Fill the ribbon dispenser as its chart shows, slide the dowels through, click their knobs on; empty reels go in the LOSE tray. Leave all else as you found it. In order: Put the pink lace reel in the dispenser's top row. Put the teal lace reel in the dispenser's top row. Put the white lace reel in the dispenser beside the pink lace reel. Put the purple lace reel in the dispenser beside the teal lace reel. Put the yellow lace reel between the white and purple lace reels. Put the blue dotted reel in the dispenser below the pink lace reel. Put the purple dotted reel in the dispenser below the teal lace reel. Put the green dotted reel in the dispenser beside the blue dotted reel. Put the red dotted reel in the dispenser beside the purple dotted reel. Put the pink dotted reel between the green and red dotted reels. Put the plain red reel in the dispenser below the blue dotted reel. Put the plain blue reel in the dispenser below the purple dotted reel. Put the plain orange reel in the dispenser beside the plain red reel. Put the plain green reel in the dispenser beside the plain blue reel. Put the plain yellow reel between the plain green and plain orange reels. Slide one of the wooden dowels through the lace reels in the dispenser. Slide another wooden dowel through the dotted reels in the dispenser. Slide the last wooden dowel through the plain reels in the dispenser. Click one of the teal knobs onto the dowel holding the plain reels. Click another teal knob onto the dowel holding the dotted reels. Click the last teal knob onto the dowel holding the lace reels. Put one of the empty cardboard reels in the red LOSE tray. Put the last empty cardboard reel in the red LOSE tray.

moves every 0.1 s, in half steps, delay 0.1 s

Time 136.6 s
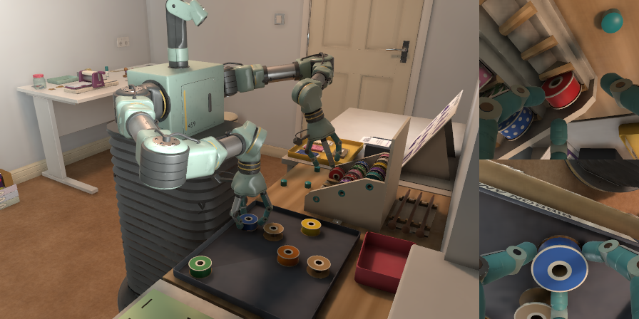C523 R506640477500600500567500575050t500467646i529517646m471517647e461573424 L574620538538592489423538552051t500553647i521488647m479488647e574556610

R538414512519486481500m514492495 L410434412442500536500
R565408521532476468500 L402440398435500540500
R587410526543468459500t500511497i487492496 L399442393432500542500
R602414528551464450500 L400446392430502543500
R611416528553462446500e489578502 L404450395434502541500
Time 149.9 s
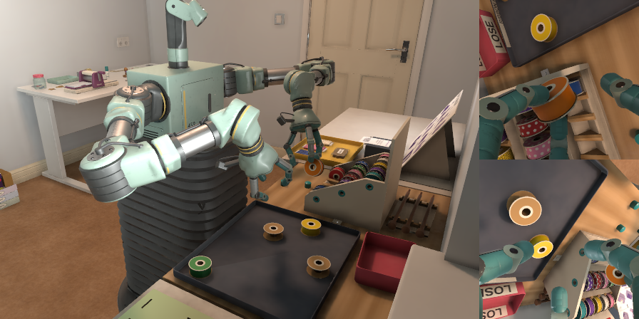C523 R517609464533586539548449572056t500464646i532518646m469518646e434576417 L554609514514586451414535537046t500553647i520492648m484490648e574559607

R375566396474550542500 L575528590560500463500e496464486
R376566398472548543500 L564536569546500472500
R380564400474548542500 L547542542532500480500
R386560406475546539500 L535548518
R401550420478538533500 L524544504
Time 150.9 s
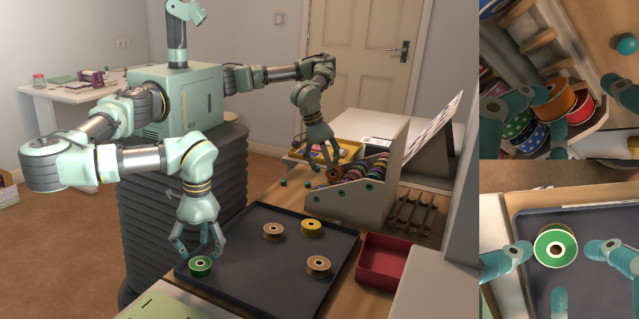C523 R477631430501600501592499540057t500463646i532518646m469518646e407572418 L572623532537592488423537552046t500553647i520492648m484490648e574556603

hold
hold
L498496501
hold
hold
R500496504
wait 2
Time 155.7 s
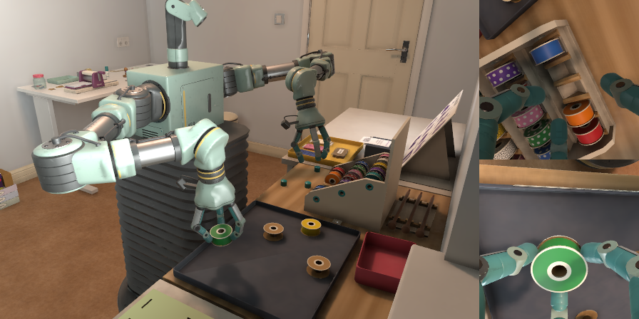C523 R491625442513599511582483554049t500468646i528516646m472517646e416572416 L558610521521590463418537544051t500553647i521488647m479488647e574555608

R618454611523456462500 L449466452462498526500
R618454611525456461500 L449466452460498527500
R619454610525454461500 L448468450459498525500
R618454608525454461500 L449470452461498524500
R618454608523456462500 L452474452464500522500
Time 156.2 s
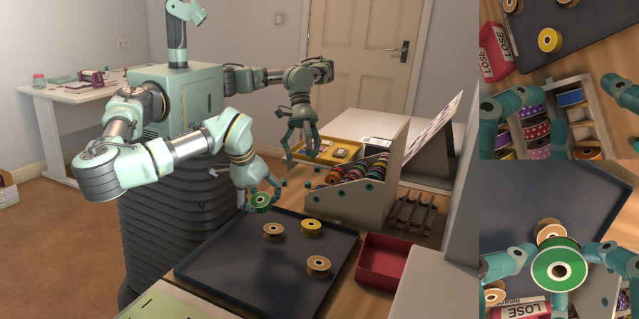C523 R515616464530589533555455571049t500468646i528516646m472517646e434577417 L548604510507580440411532533051t500553647i521488647m479488647e574561609

R611456603523458465500 L459482453469500519500
R602460597522462467500 L467494454476500515500
R581466577518470472500 L476508458485500509500
R558476556513478480500 L486518462491500505500
R533484531 L491518470
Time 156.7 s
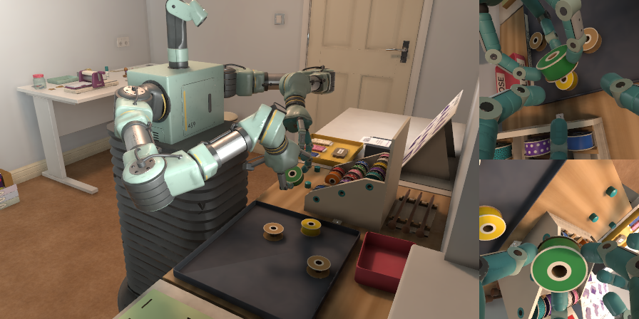C523 R535608483536576554524436573049t500468646i528516646m472517646e455585423 L541601501498567426408527527051t500553647i521488647m479488647e575569605

L496514479
hold
hold
hold
hold
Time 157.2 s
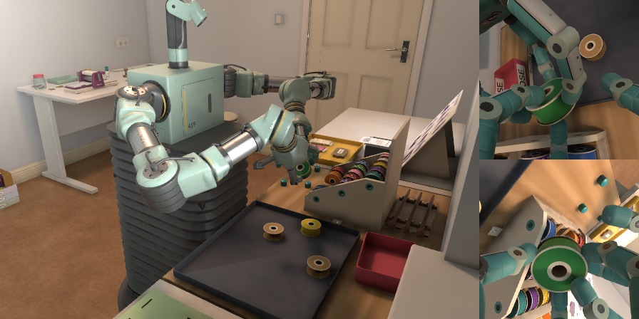C523 R541606488537571560514432572049t500468646i528516646m472517646e459587425 L540604496497566425407527526051t500553647i521488647m479488647e575573601

hold
hold
R496498500
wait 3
Li497501501m503502501
hold
Li496502500
Li495503499m505503499
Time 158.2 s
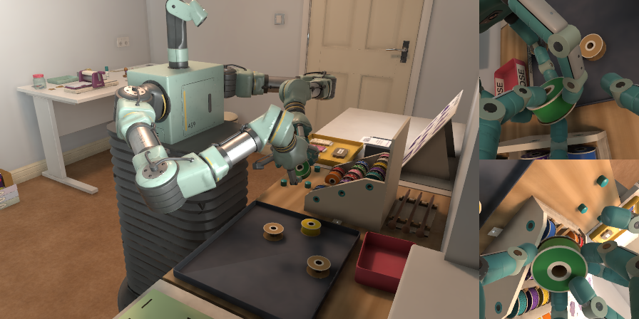C523 R541606488537571560514432572049t500468646i528516646m472517646e459587425 L540604496497566425407527526049t500553647i520489648m481489648e575573601

Li495503499
Li495502499m505503499
hold
Lm505501499
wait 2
Rt500505499i493496498m507496498
Rt500501500i499500500m501500500
Rt500499500i501501500m499501500
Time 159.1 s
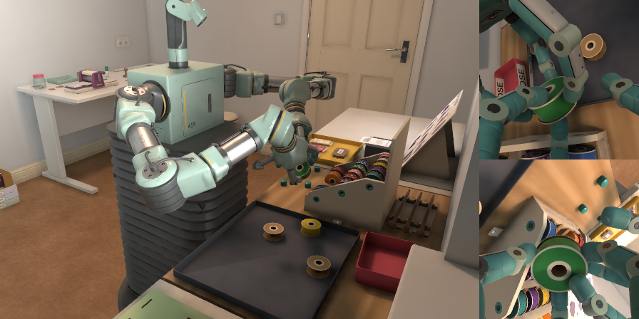C523 R541606488537571560514432572049t500467646i529516646m472517646e459587425 L540604496497566425407527526047t500553647i519490648m482490649e575573601

Rt500498500i502501500m498501500
hold
hold
R496494498
R492488491 L498498501
R487478480 L500500504
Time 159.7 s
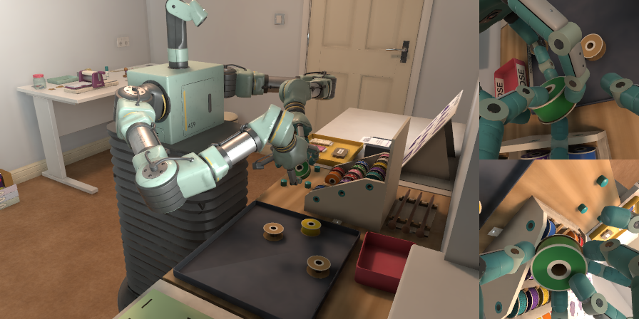C523 R541606488537571560514432572054t500465646i531517646m470518646e459587425 L540604496497566425407527526047t500553647i519490648m482490649e575573601

R481468469497500502500 L504504510503500498500
R484474463491504508500 L514508519512500493500
R491492463482506516500t500499500i500501500m499500500 L528514537524500485500
R503520467473510521500 L544518553537500477500
R516546473466514528500i501501500 L559524569553500467500
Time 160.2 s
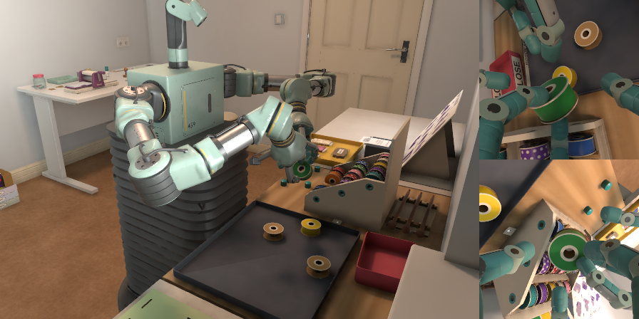C523 R538602481535576555519437575055t500465646i531517646m470518646e457582423 L543606500500571430409529529046t500553647i519491648m482490649e575571602

R524564478459516532500 L568526576561500462500e497422488
R530574479456518535500 L571530576565500460500e495430473
R531578481454518536500 L565534568558500464500
R531578481454518536500 L556538552548498471500
R530576484456518535500 L543544532532498480500
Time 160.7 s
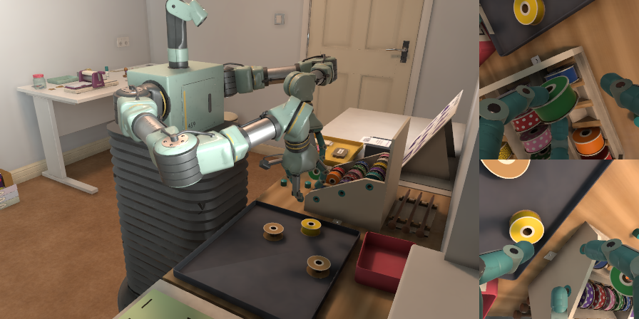C523 R543617476520594529539466586056t500464646i532518646m469518646e468574427 L556613514520590462417536542046t500553647i519491648m482490649e575557601

R529572482458516531500 L532548513
R524562485465514527500 L522544501509500495500
R519546488472512520500 L512534497
R510528494482508513500 L504522495
R504512495490504506500 L501510497
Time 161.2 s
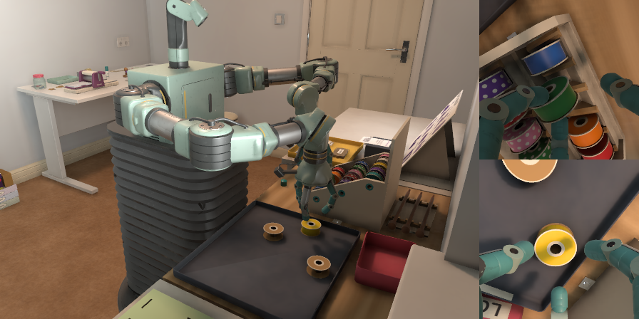C523 R548630473502600503551496586056t500464646i532518646m469518646e483570438 L563622517526592472419537545046t500553647i519491648m482490649e575559597

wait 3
R498498501
hold
R498500501
R498506501 L498500501
R498514501 L498508501
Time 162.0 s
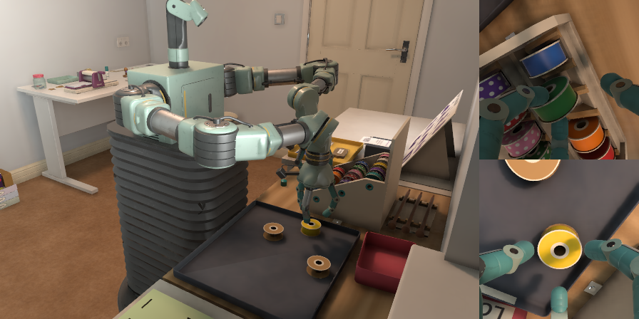C523 R549631472500600500552500585056t500464646i532518646m469518646e486570440 L563623517526592472419537545046t500553647i519491648m482490649e575560597

R497526502 L498516501499502498500
R497534502 L498520501501504497500
R497540502 L498522501
R498536501 L497522499
R498528501 L497516499
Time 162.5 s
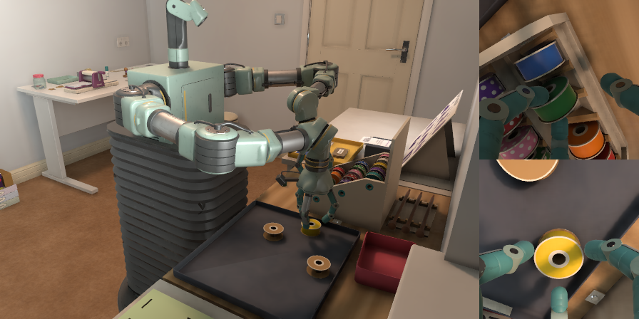C523 R549637472500600500552500585056t500464646i532518646m469518646e486573440 L563626517527592472420537547046t500553647i519491648m482490649e575562597

R498518501 L497510499
L498504501500502500500
hold
L498498501
hold
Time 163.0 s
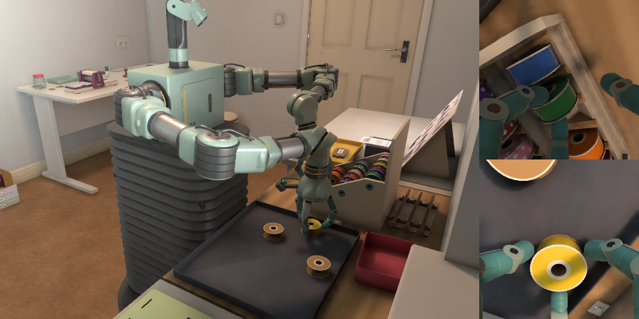C523 R549641472500600500552500585056t500464646i532518646m469518646e486576440 L563629517527592472420537547046t500553647i519491648m482490649e575565597

hold
Li503498500m497498500
Li504498500m496498500
hold
Li501499500
Li500499499m500499499
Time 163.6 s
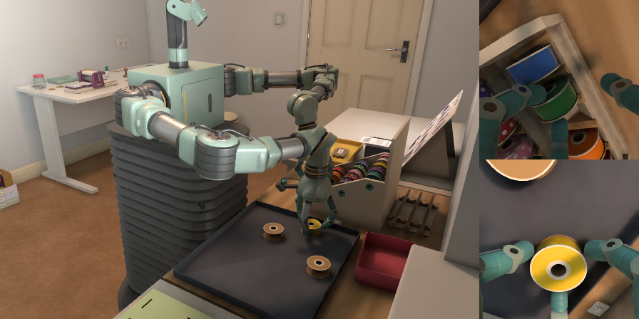C523 R549641472500600500552500585056t500464646i532518646m469518646e486576440 L563629517527592472420537548051t500553647i522489648m479489649e575565597

Lm500499499
hold
Lm500500499
Li500500499m500500499
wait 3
Rt500504500i496498500m503498500 L497488502
Rt500505500 L493474504
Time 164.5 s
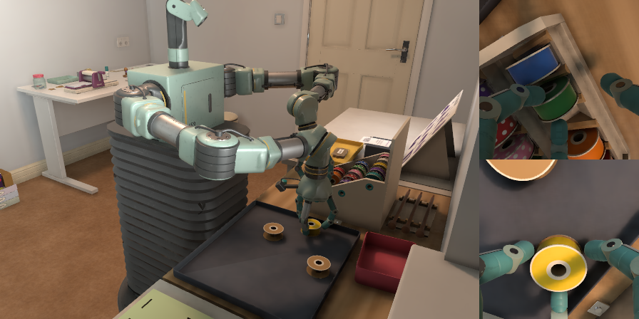C523 R549641472500600500552500585056t500464646i532518646m469518646e486576440 L563629517527592472420537548052t500553647i522488647m479488647e575565597

R497494499t500505500i496498500m504498500 L488452507498500501500
R496488500t500501500m502499500 L481434507495500503500
R497470502t500505498i493495498m507496498 L471424499486500508500
R496450505503498498500t500509497i487492496m512492496 L462422488476498515500
R492426510511496491500t500511497i486492495m514492495e482476483 L451428474466498521500
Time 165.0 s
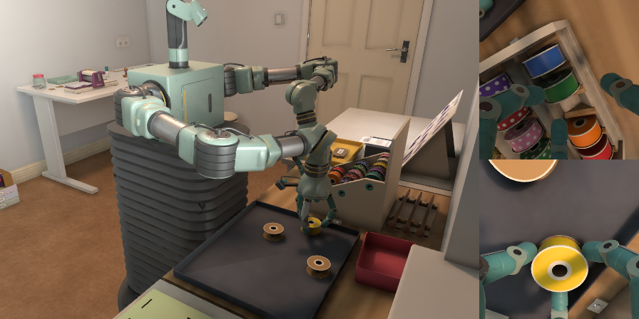C523 R549639472500600500552500585050t500467646i529517647m471517646e486575440 L560619517524592468419537546052t500553647i522488646m479488647e575559599

R487412517522492482500 L445434464457498526500
R479408527534486472500t500510497 L439440458453498531500
R474410537545480463500 L437444455450498533500
R470414542555478456500 L438446454451498531500
R467416546558476453500 L440452452452498529500
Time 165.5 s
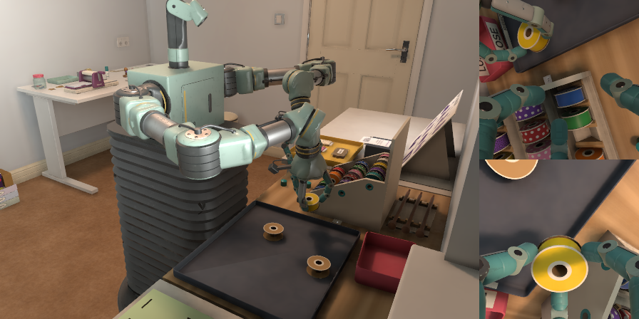C523 R546622478515597520543475587049t500468646i528516647m472516646e478572433 L549606509508581443412533534052t500553647i522488646m479488647e575560605

R469420545558478453500 L450464453459500525500
R471428541553478456500 L460480454469500519500
R478442533542484465500 L475500459480500513500
R484458524529488475500 L484512463
R491474515519492486500 L492516472
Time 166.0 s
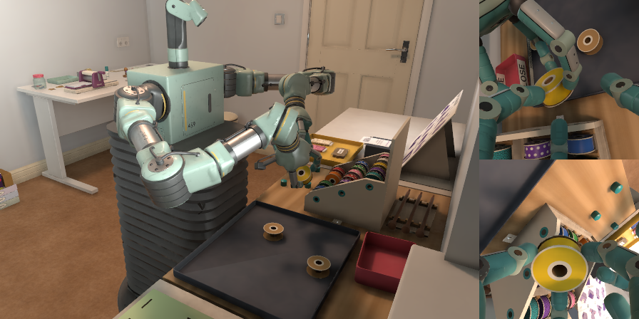C523 R542609486534578553520439576049t500468646i528516647m472516646e462584425 L541601500499567426408527527052t500553647i522488646m479488647e575569604

L495514480
hold
L498504497
hold
hold
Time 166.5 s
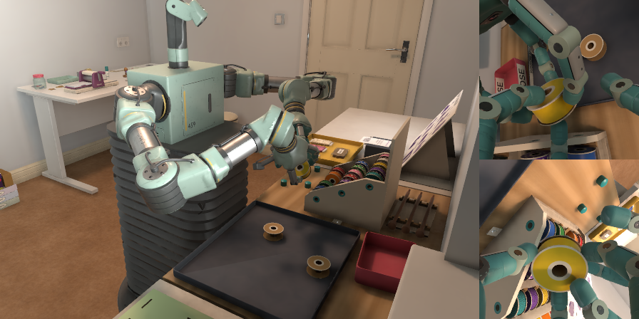C523 R541606488537570561514431571049t500468646i528516647m472516646e459587425 L540604496498565424407527526052t500553647i522488646m479488647e575573601

hold
Li497501501m503502501
hold
Li497501501
Li496502500m504502500
Li496502500m505502499
Li496502500m505502499
Li495502499m506502498
Li493502498m507502498
Li492502497m508502497
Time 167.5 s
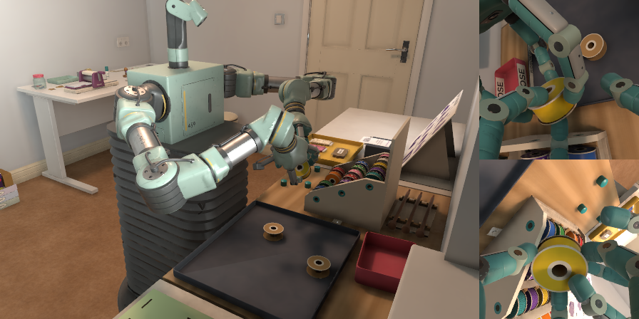C523 R541606488537571561514431571049t500468646i529516647m472517646e459587425 L540604496498565424407527526046t500553647i518490648m482490648e575573601

hold
Li491501497m508502497
hold
hold
Rt500505499i493497498m506496498
Rt500499500i499500500m501500500
Rt500499500i501501500m499501500
Rt500498500i502501500m498501500
Rt500498500i502501500m498501500
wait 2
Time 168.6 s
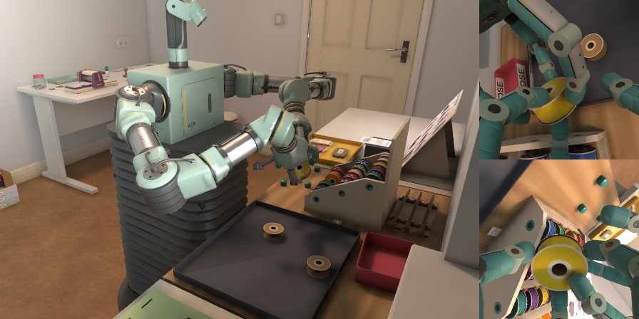C523 R541606488537571561514431571054t500465647i531517647m470518646e459587425 L540604496498566424407527526046t500553647i518490648m482491648e575573601

hold
R496494498m499500500
R492488491
R482476478498500501500t500499500 L500498504
R468464463497500502500i500501500 L504502510503500498500
R449464447490502506500 L513506520510500494500
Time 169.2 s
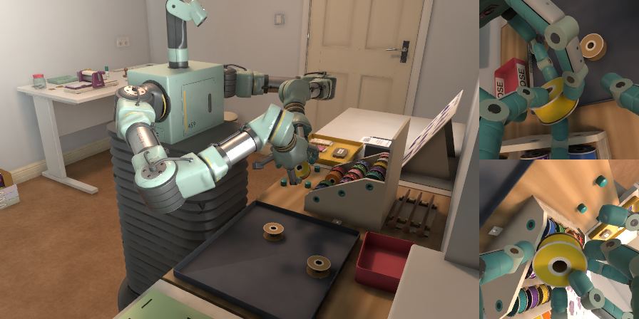C523 R540605487537571561514431572056t500464647i532518647m469518646e458586424 L540604496498566424407527526046t500553647i518490648m482491648e575573601

R427472432481502512500 L527512535520500487500
R407488421473502517500 L542516552532500480500
R390504413464504522500 L555518570544500473500
R379516410459504525500 L564518580554500466500
R372522407456504527500 L570518586560500463500
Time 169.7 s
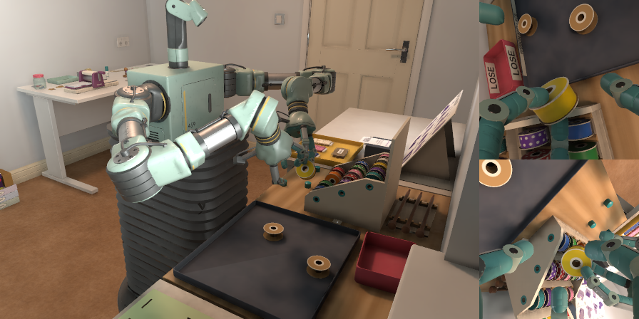C523 R526601473532581550520443580057t500463647i532518647m469518646e446577419 L546607503504576435410531530046t500553647i518490648m482491648e575567604

R372524407454504528500 L570520586560500463500
R372526407453504531500 L568522583558500464500
R372526407453504531500 L562528570551500468500
R372526407455504530500 L553534552541498475500
R376526410456504527500 L542542533529498482500
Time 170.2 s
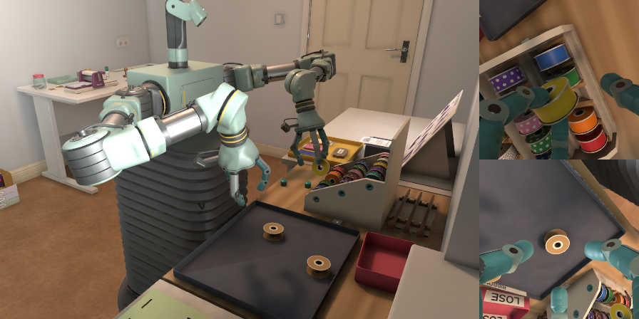C523 R500607454516596522531474592057t500463647i532518647m469518646e428567416 L560613521525592468418537544046t500553647i518490648m482491648e574553603

R382524416457504526500 L532546513
R400520430463504523500 L520544502e507538489
R425514448471504518500 L512536497
R451508467481502512500 L508522497
hold
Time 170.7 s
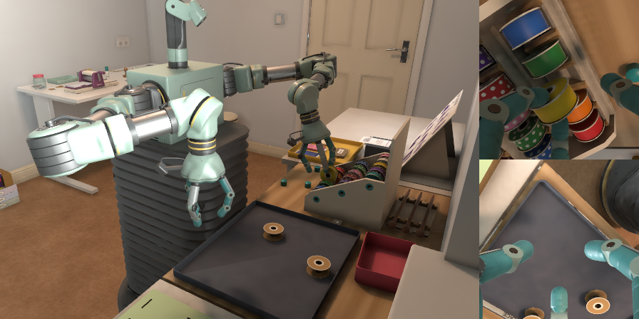C523 R478612437500600495535505594057t500463647i532518647m469518646e413564417 L567621524532593480421538548046t500553647i518490648m482491648e575556600

R489500493496500505500
hold
R498498501
hold
hold
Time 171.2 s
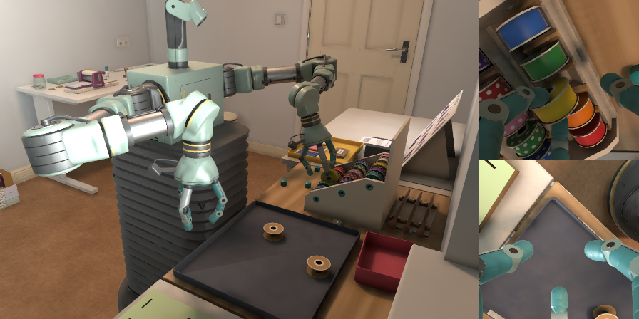C523 R475613434496599490535510593057t500463647i532518647m469518646e411564417 L567623524532593480421538548046t500553647i518490648m482491648e575558600

hold
hold
R500496504 L499498503
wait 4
L498502501
L498506501
L498512501
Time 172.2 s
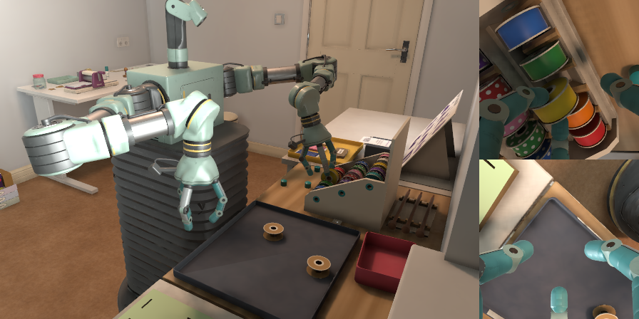C523 R475613434496599491535510593057t500463647i532518647m469518646e412564417 L567623524532593480421538548046t500553647i518490648m482491648e575558600

L499518503
L499522503
L499522503500502500500
L499520503
L499514503
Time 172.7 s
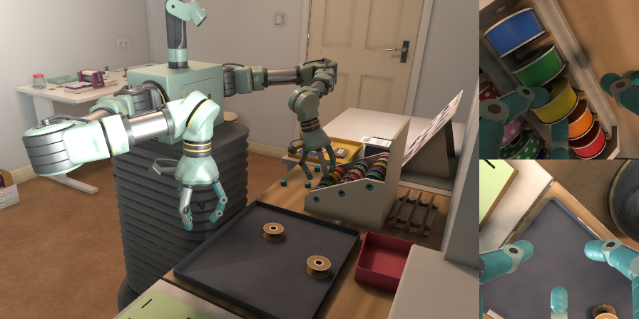C523 R475613434496599491535510593057t500463647i532518647m469518646e412564417 L567627524532593480421537549046t500553647i518490648m482491648e575560599

hold
hold
hold
hold
hold
